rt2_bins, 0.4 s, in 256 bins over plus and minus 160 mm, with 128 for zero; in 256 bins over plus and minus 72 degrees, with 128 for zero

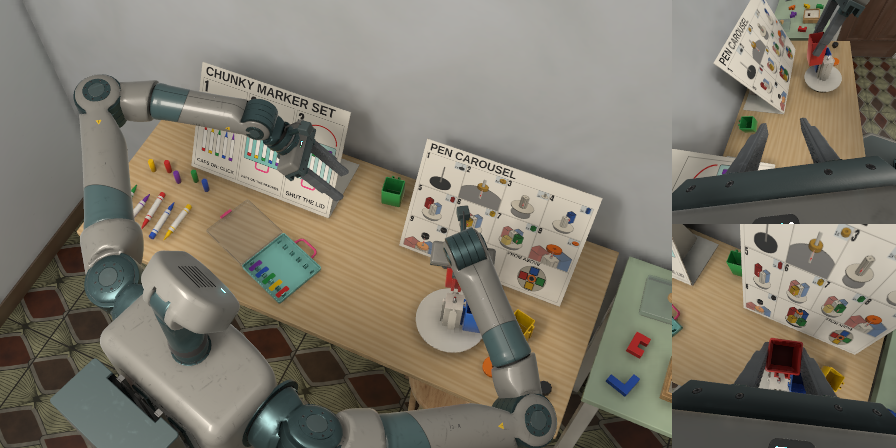R 646 -166 187, 35 20 -92, 50 -87 0, 51. L 612 158 254, 33 -56 -76, -86 -51 0, 60. Base. Camera -186 -591 1775, 39 38 -84, 65 -76 -4

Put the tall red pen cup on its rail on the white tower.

0 128 128 121 128 128 128 173 128 128 128 128 128 128 135 128 128 128
